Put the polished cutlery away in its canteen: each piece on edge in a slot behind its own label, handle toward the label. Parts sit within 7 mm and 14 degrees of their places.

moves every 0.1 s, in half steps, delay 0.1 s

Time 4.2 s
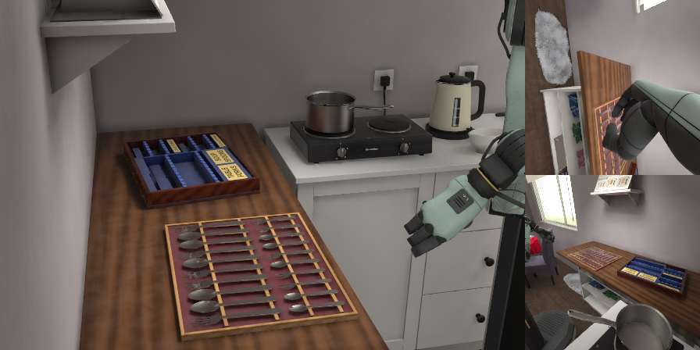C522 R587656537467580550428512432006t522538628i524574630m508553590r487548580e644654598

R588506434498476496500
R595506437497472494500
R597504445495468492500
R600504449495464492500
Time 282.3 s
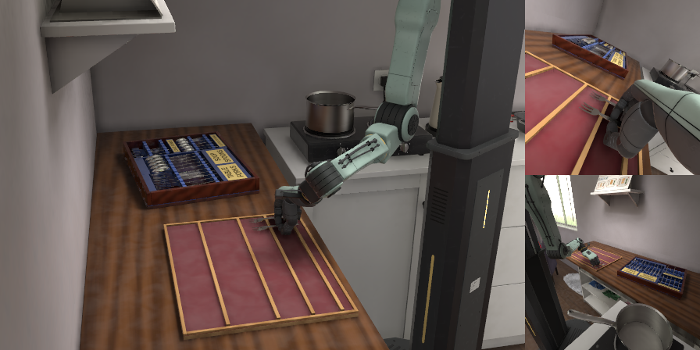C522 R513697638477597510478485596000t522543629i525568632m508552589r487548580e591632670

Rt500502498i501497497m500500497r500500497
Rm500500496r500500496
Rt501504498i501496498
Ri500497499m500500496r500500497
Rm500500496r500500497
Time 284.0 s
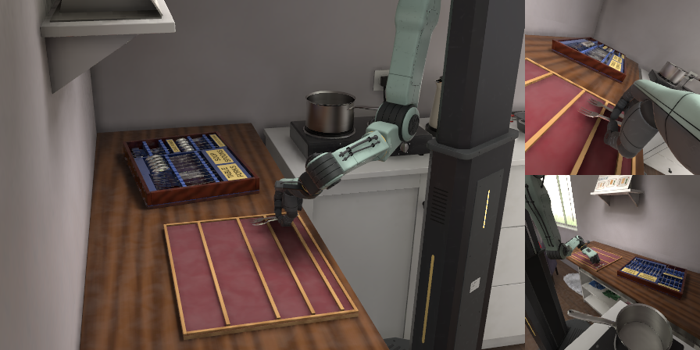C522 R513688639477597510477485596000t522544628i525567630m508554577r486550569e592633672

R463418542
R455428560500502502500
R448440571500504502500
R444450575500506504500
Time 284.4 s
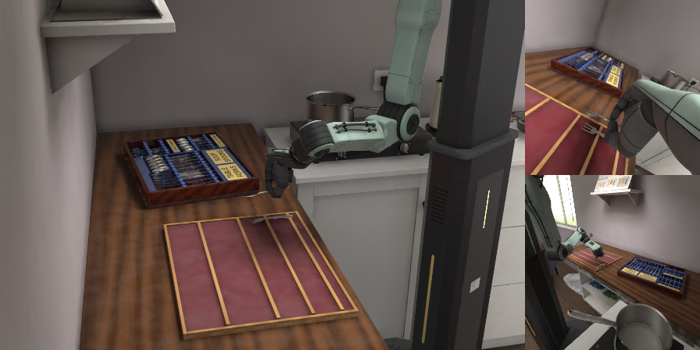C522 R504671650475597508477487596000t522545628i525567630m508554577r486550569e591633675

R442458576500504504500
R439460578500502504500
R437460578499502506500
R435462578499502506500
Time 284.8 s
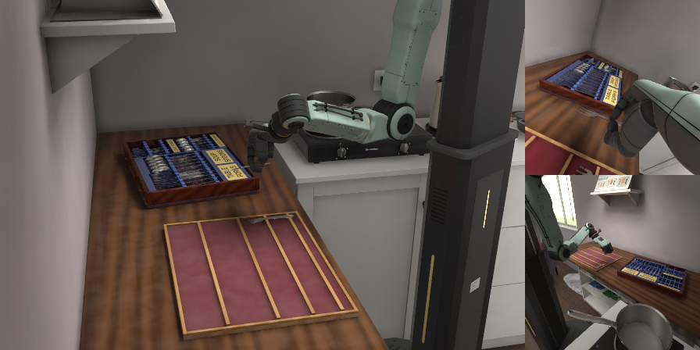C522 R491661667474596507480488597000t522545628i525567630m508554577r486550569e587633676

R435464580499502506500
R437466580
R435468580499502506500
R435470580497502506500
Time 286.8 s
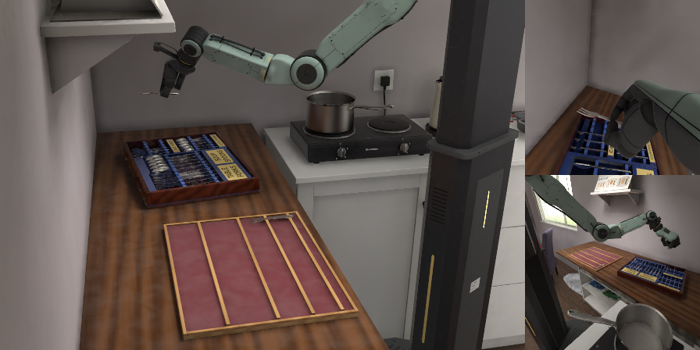C522 R418638757460592501487494599000t522545628i525567630m508554577r486550569e530600706

R452496557499502506500
R459498550
R470500535
R486500517498500502500
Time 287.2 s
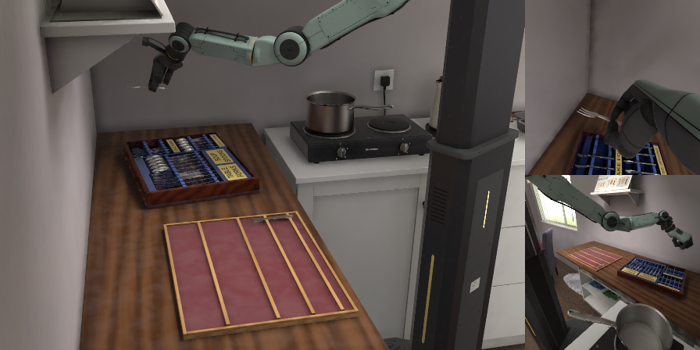C522 R408638769459591500488494599000t522545628i525567630m508554577r486550569e521586713

R498500502
hold
hold
hold
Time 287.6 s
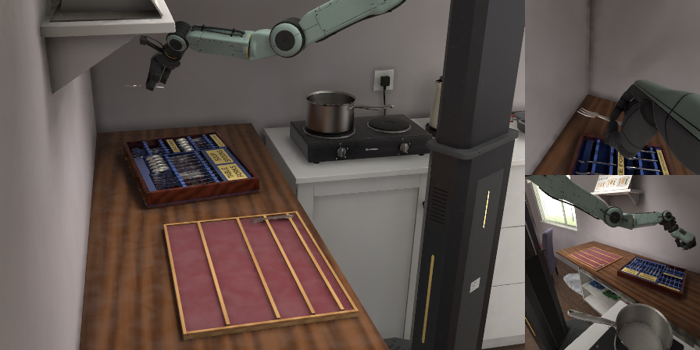C522 R407638771458591499488495599000t522545628i525567630m508554577r486550569e520585714

hold
R500506500e500508498
R500514500e500518498
R500526500e500530498
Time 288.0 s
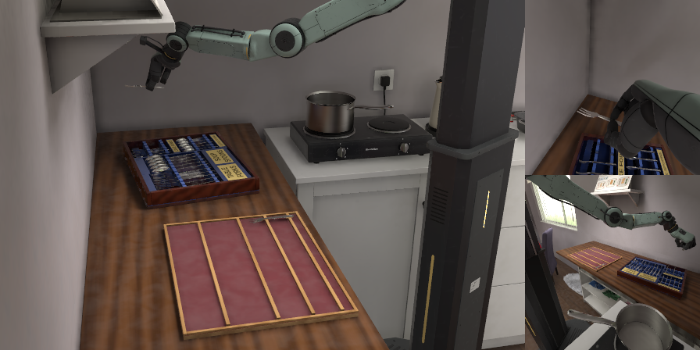C522 R407639770458591500488495599000t522545628i525567630m508554577r486550569e520586713

R500536500e500538498
R500548500e500542498
R500554500e500542500
R500548500e500542500
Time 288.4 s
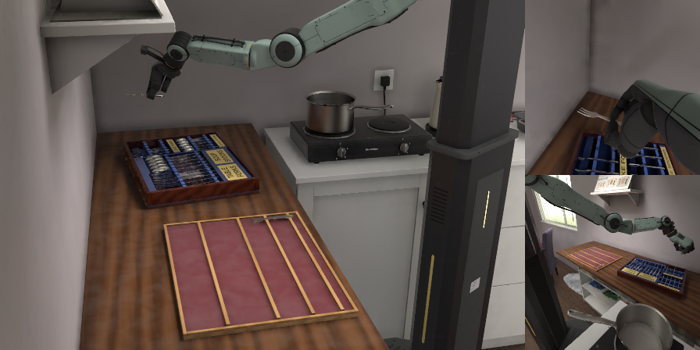C522 R407649770458591499488495599000t522545628i525567630m508554577r486550569e520596713

R500544500e500542500
R500540500e500542500
R500540500e500544498
R500544500e500544498
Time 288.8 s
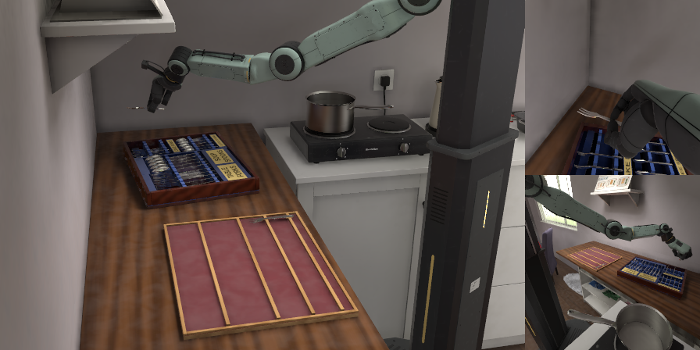C522 R407659770458591500488495599000t522545628i525567630m508554577r486550569e520605713

R500544500e500544498
R500544500e500544498
R500542500e502544498
R502542500e502544498
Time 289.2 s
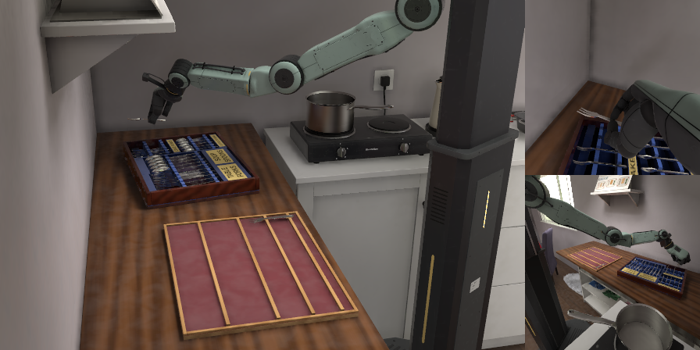C522 R407669770458591500488495599000t522545628i525567630m508554577r486550569e520615713

R502540500e502542498
R500538500e500540500
R500536500e500542500
R500532500e500544498
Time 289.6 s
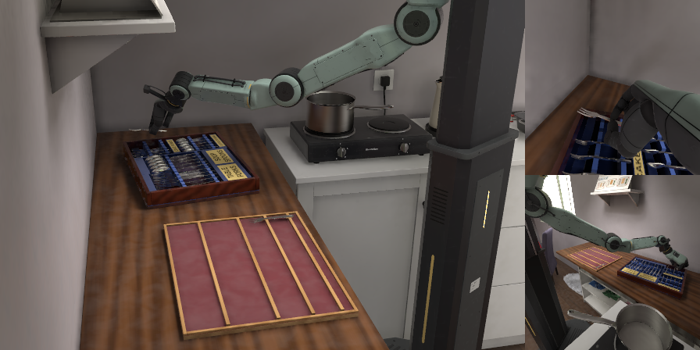C522 R407678770458591500488495599000t522545628i525567630m508554577r486550569e520624713

R500524500e500536498
R500510500
Rt501502500i501496498m500500501
hold
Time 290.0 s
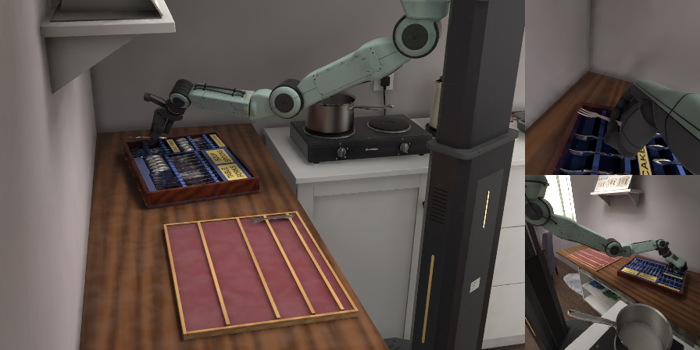C522 R407682770458591500488495599000t522545628i525567630m508554577r486550569e520629713

hold
hold
R500512502
R502524502500502502500
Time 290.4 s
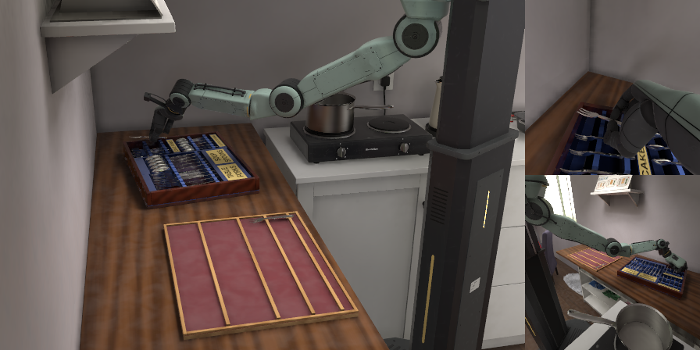C522 R407682770458591500488495599000t523544628i525567631m508554578r486550569e520629713

R502526500
R500526498i500497499
R500518500t500501500i500499500
R500512500t500499500i500501500
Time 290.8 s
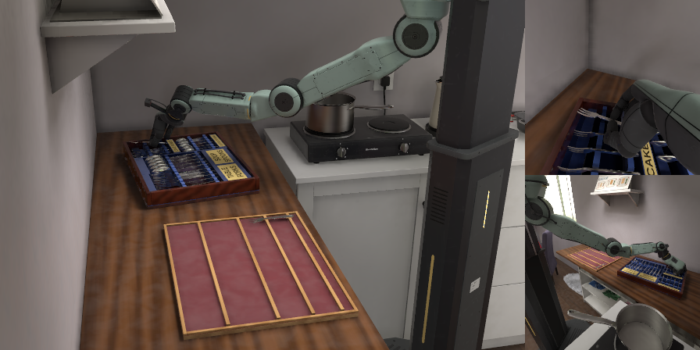C522 R407688770457590500489495599000t523545628i525567631m508554578r486550569e520628714

hold
R500502502t500498500i500501499
Rt500498500i500501500
R500500502t500497500i500503500
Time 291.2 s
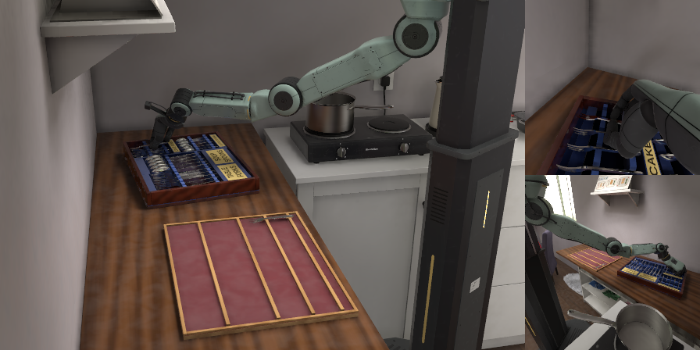C522 R407689771457590500489495599000t523543628i525568631m508554578r486550569e520628714

R500498504t500499500
R500498504t500499500m500500501r500500501
R498498504i500501500m500499506r500499505
R497498506i499501500m500499508r500499507
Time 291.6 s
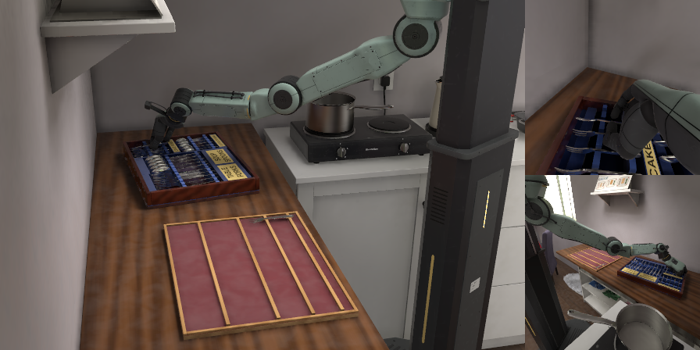C522 R407689771457590500489495599002t523541628i525571631m508554579r486550570e519626714

R499496506m500499508r501499507
R500494504m500500505r501499505
R500488504
R500484504m500500502r500499502
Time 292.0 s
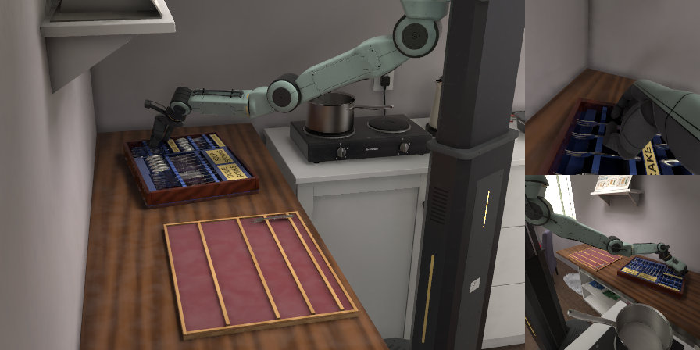C522 R407687772457590500489495599002t523541628i524572631m508552588r487549578e519625715

R500490502r500500501
R500496500
hold
hold
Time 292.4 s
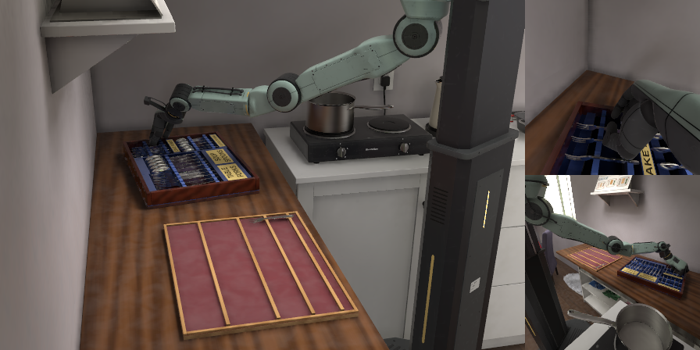C522 R407685773457590500489495599002t523541628i524572631m508552589r487548579e519625715

hold
R500490500e500490500
R500474500e500474500
R500458500e500462500
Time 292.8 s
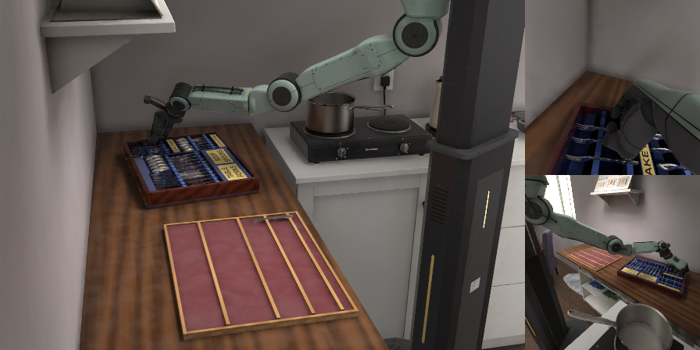C522 R406683773457590500489495599002t523541628i524572631m508552589r487548579e519623715

R502450500e502462500
R502452500e502462500
R500458500e500460500
R500462500e500460500
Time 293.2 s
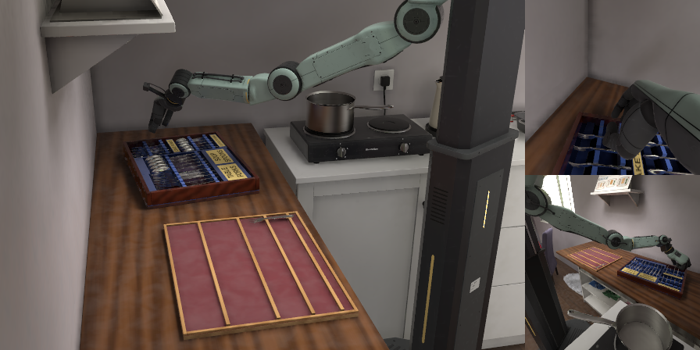C522 R407672773457590500489495599002t523541628i524572631m508552589r487548579e519614715

R500464500e500458500
R500474500e498458500
R500488500e498476500
hold
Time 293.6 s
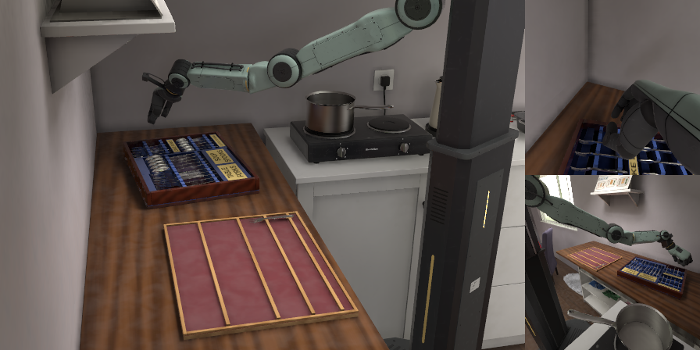C522 R407666773457590500489495599002t523541628i524572631m508552589r487548579e519606715

hold
hold
hold
R514506483
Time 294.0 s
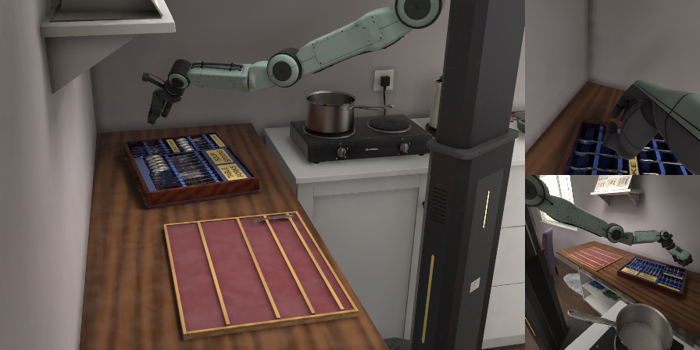C522 R406667773457590500489495599002t523541628i524572631m508552589r487548579e519607715

R530514467502498500500
R539520454
R544518446
R550520441500500498500
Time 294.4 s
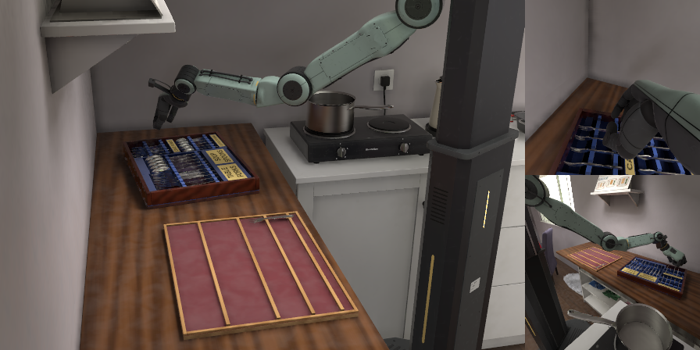C522 R414670764457590500488494599002t523541628i524572631m508552589r487548579e529623708

R556520431
R562520426502498498500t499499501
R567520421
R567518419500498498500
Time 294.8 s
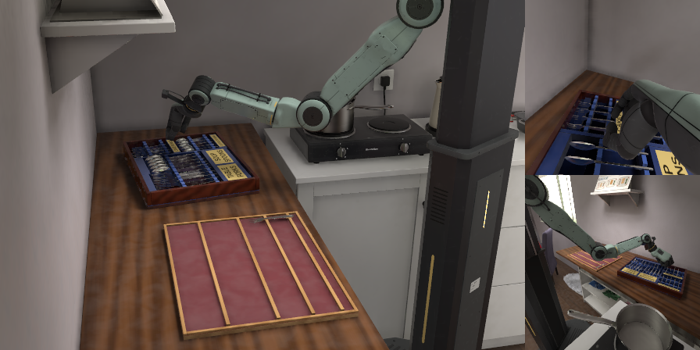C522 R428674748458591501487493599003t522540629i524572631m508552589r487548579e543639699

R567516419500498496500
R567514419502498496500i500501500
R569514419
R569512417500498498500
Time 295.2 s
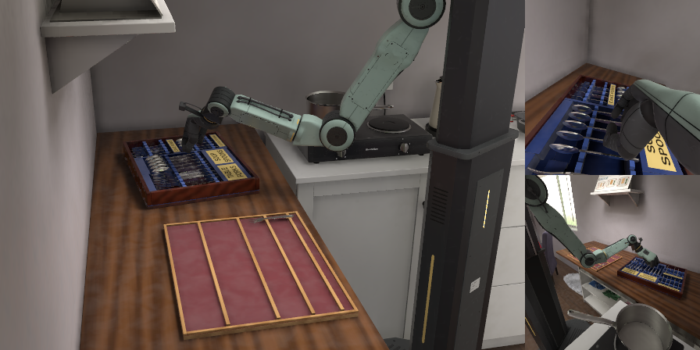C522 R443677730459591502486491599003t522540629i524573631m508552589r487548579e558649690

R569510417500496498500
R567510419500496496500
R567510419502498496500
R567510419
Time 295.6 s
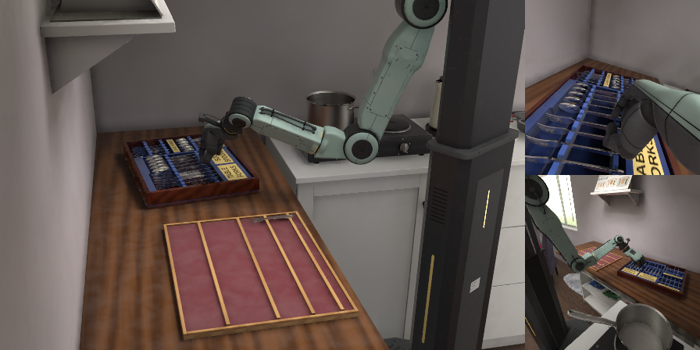C522 R458679711460592503484490598004t522540629i524573631m508552589r487548579e573655684

R569510419500498498500
R569508417500496496500
R569506417
R567506417502498498500t500499500
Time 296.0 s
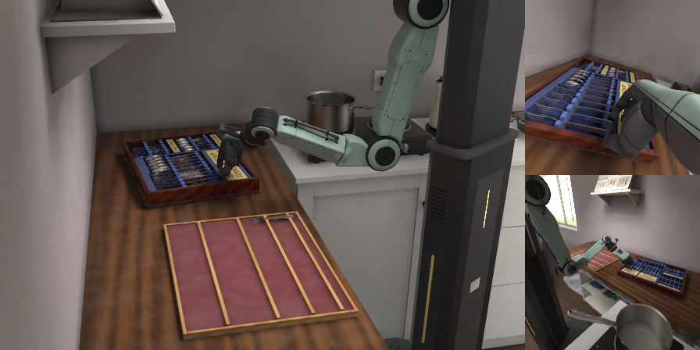C522 R474681693461592503482489598004t522540629i524573631m508552589r487548579e586658681

R567508417502498496500
R569508417500498496500
R569506419500498498500
R567504419502496498500i500501500
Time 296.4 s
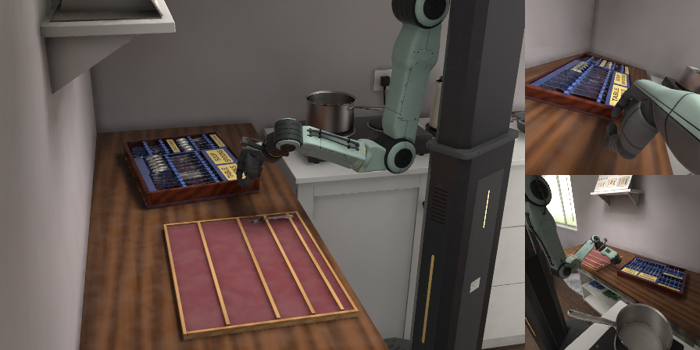C522 R489682675462592505481487597004t522539629i524573631m508552589r487548579e595659681

R567504417500496496500
R567506417500498496500
R563510418500494498500
R557518422500492498500
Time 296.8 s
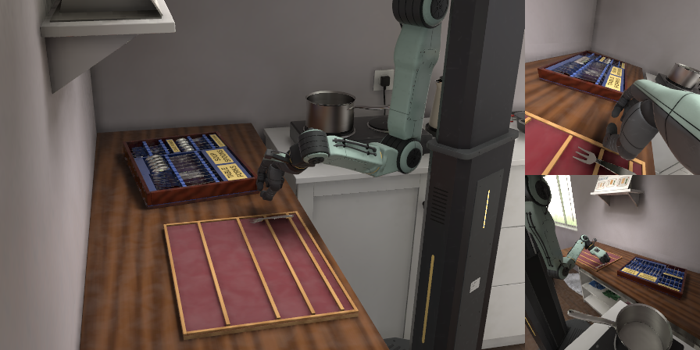C522 R504683657462592505478486596005t522539629i524574631m508552589r487548579e598659681

R542530448500498498500
R525538474500504496500
R511526491
R502508498
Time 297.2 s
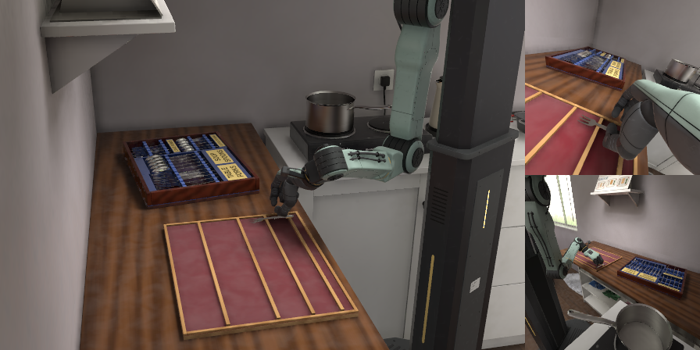C522 R510689650463593506478485596005t522539629i524574631m508552589r487548579e599659680

R500502500
hold
hold
hold
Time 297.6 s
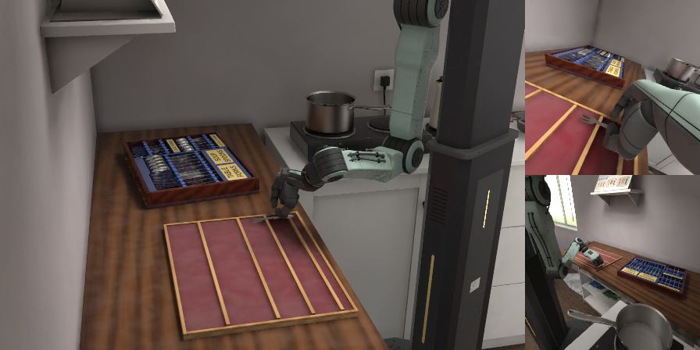C522 R510690650464593506478485596005t522539629i524574631m508552589r487548579e599659680

R498514500498500500500
R498526500t500501499i500499499
R500526500i500499500
R500520500t500502500i500498500
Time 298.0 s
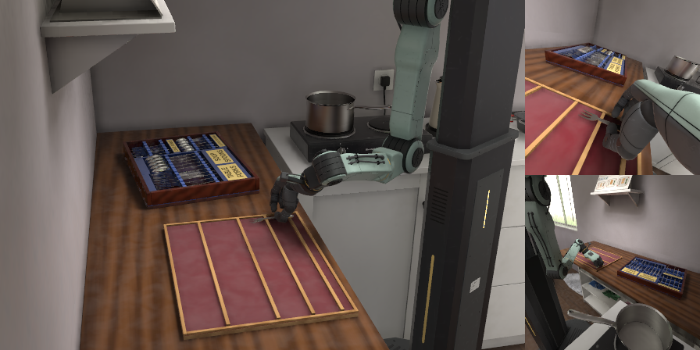C522 R510694650464593505478486597004t522540629i524574630m508552589r487548579e599659681

R500516500t500502499i500498499
R500512502t501500500i500499500
hold
Rt500500501
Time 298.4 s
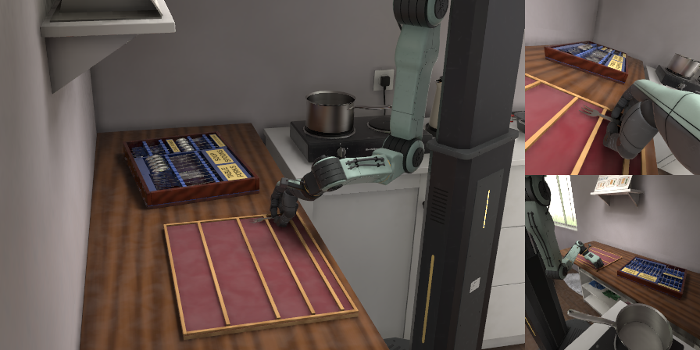C522 R510697650464593505478486597002t523541628i524572631m508552589r487548579e599659681

Ri500498500
Rt500504500i501495500
Rt500504500
Rt500504500i501495500
Rt500500499i500499499
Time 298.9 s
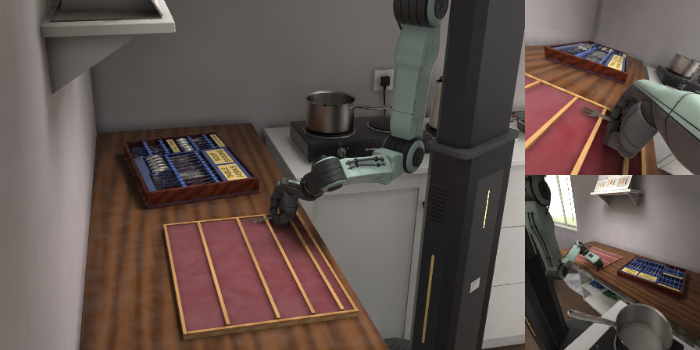C522 R510697650464593505478486597000t523543629i525569631m508552589r487548579e599659681

Rt500502498i500497498m500500498r500500498
Rm500500496r500500496
Rt500504498i500496498
Rt500503499m500500496r500500496
Rm500500496r500500497
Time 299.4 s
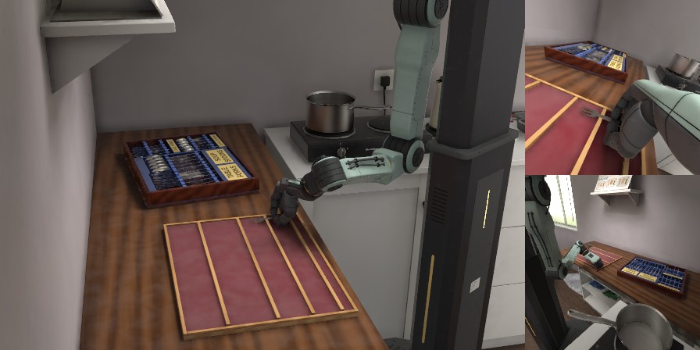C522 R510697650464593505478486597000t523543628i525568630m508552585r487549576e599659681

Rm500500496r500500497
Rm500500496r500501497
R500498500
Rm500500497r500501497
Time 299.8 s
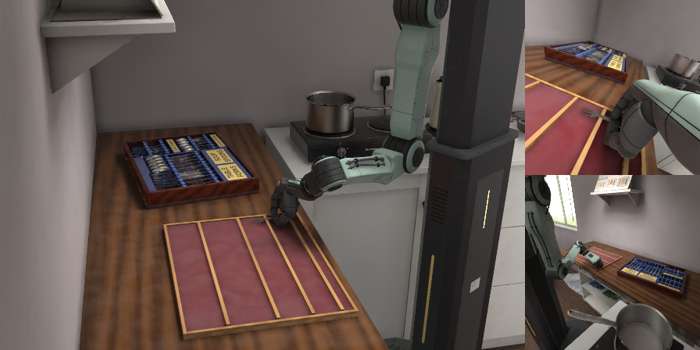C522 R510697650464593505478486597000t523543628i525568630m508553580r487549572e599659681

R500496500
R500494500t500503499m500501498r499501498
R500492500
R500488500t500502500i500498499
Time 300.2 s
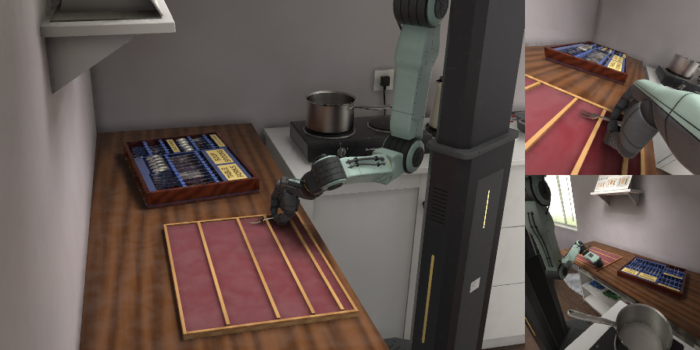C522 R510696650464593505478486597000t522545628i525567630m508553578r486550569e599659681

R498474500500498500500t500501500i500499499m500500501r500500501
R494460501500496502500m500499503r501500502
R485440510498496502500r501499503
R475422524498496502500m500500503
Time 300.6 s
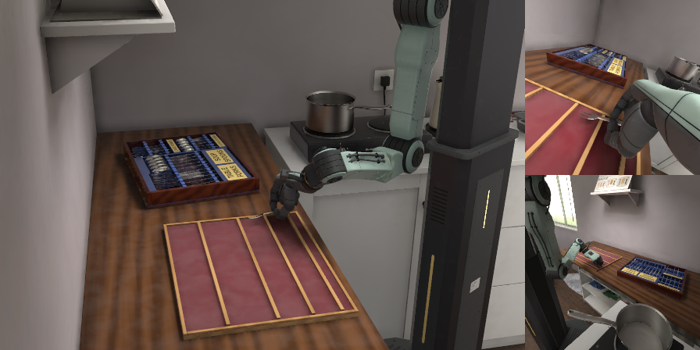C522 R509689650463593504476487596000t522545628i524568631m508553579r486550570e599659681

R464422540
R456432556500502500500
R449444567500506500500
R446454575502508498500i500497499
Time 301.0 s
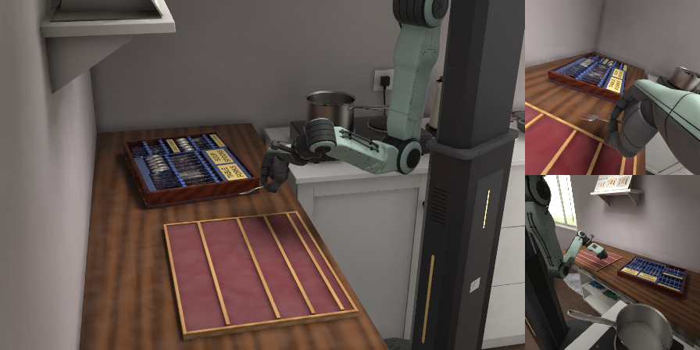C522 R501672660463593502476488596000t522545628i524568630m508553581r487550572e594659678

R442460576502506498500
R440464576500504500500t501502499i501496498m500500499r500501499
R438466576i501496498m500500498
R438466576500502502500m500500497r499501498
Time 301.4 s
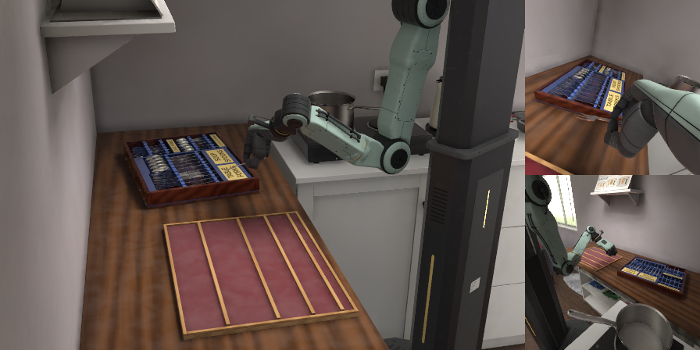C522 R488663677465594503479489597000t523545628i525567631m508553581r487550571e585657677

R438468576500502502500
R436472576500502502500t500502500m500500498r500500498
R435474578500502502500
R435474578500502502500
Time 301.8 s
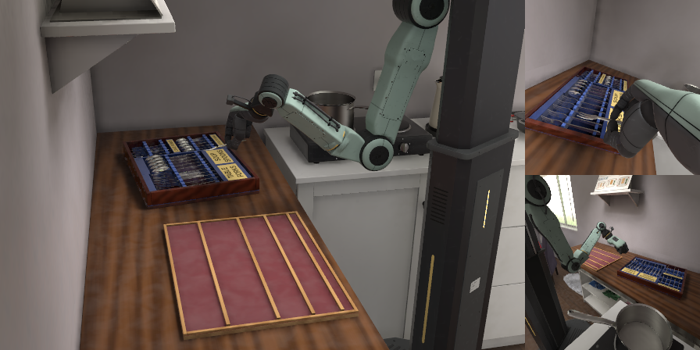C522 R474657694465594502480490597000t523545628i525567631m508553578r486551569e572654679

R435476578
R435478578500502502500
R433478577
R433480577498502502500
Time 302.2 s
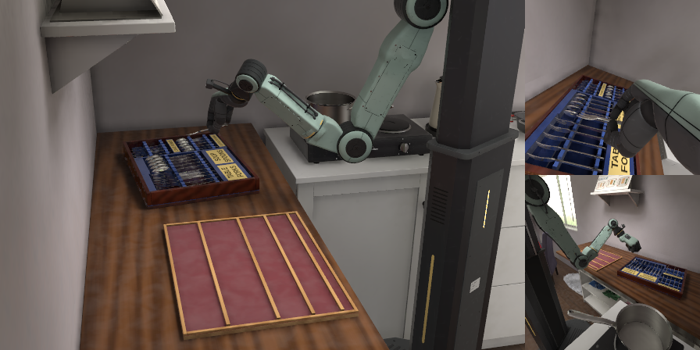C522 R459651711465594502481491598000t523545628i525567631m508553578r487551569e559649685

R435482580
R435484580
R433486579
R433488577498502502500
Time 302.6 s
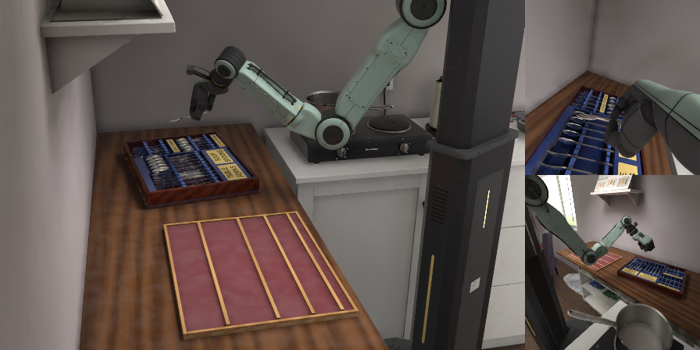C522 R445647729465594501481492598000t523545628i525567631m508553578r487551569e546642692

R433488579
R433490579
R433492579500502502500
R433494577
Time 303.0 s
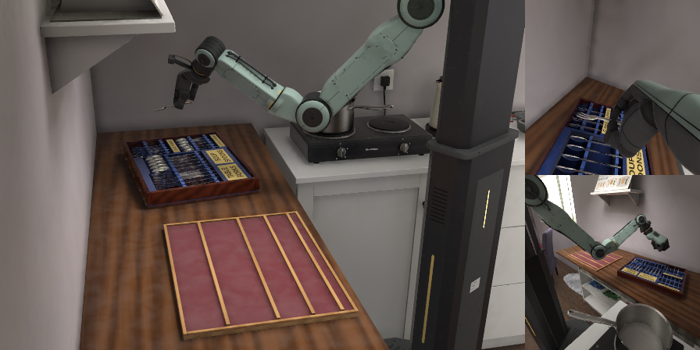C522 R430645747465594500482493598000t523545628i525567631m508553578r487551569e534630702

R435494578498502502500
R438496574
R445498565
R452498553
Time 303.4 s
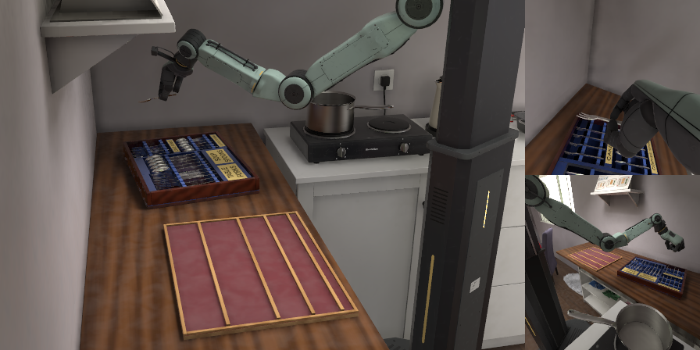C522 R416644764465594499483495598000t523545628i525567631m508553578r487551569e523615711

R457498548
R461500544500502502500
R466502539
R479502524
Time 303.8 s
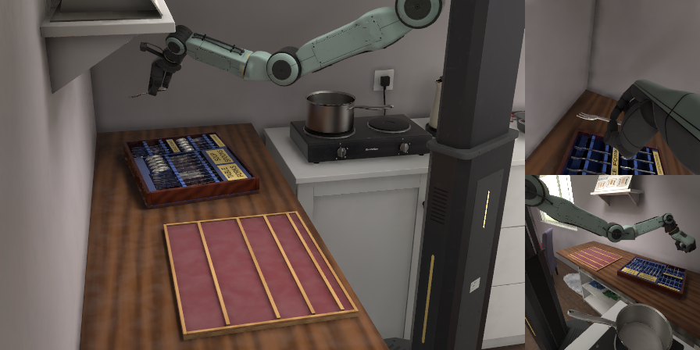C522 R407643775465594499484495599000t523545628i525567631m508553578r487551569e516600717

R493500507500500502500
Rt499501500
Rt499500500i500497498m500500501r500500501
Rm500500502r500500502
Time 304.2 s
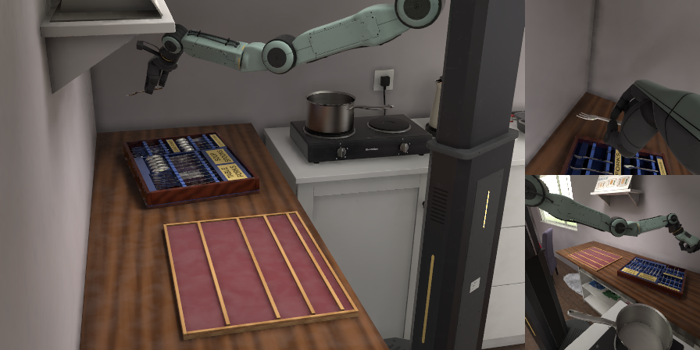C522 R405643777464593499484495599000t523545628i525567631m508553578r487551569e515598718

Rm500500503r500499503
R500502500m500500503
R500502498
hold
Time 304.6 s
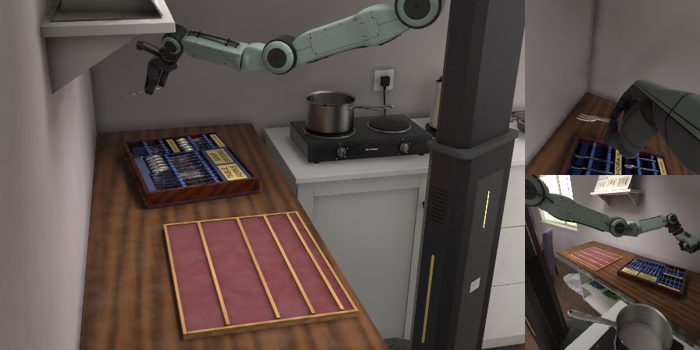C522 R405643777464593499484495599000t522544628i525567631m508553581r487550572e515598718

hold
hold
R500502502
R502510502e500508502
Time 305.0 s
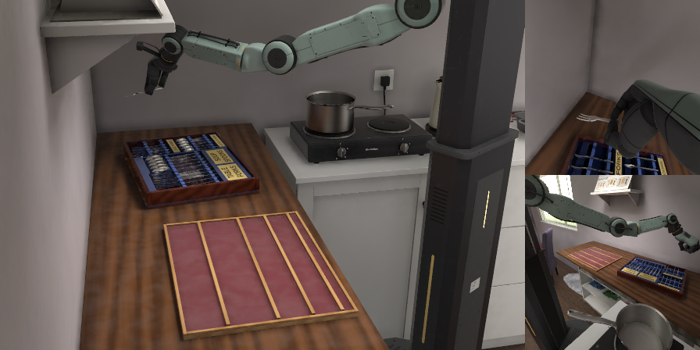C522 R405644776464593499484495599000t522544628i525567631m508553581r487550572e515598718

R502522500e500524500
R500534498e500534500
R498544500e500536500
R500546500e500538500
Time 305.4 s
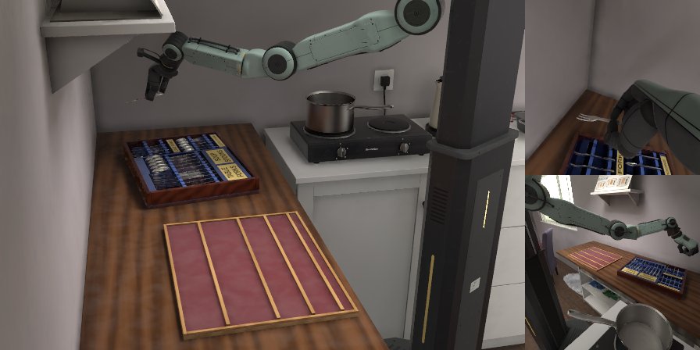C522 R405651776464593499484495599000t522544628i525567631m508553581r487550572e515604718

R500538500e500536500
R500534500e500536500
R500532500e500536500
R500536500e500538500
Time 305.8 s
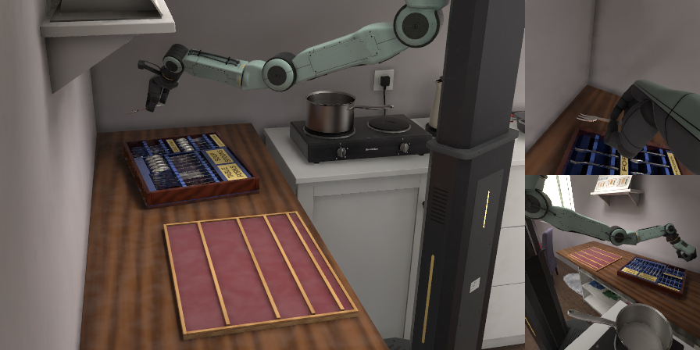C522 R405660776464593499484495599000t522544628i525567631m508553581r487550572e515613718

R500538500e500538500
R500536500e500538500
R500536500e500538500
R502536500e500538500
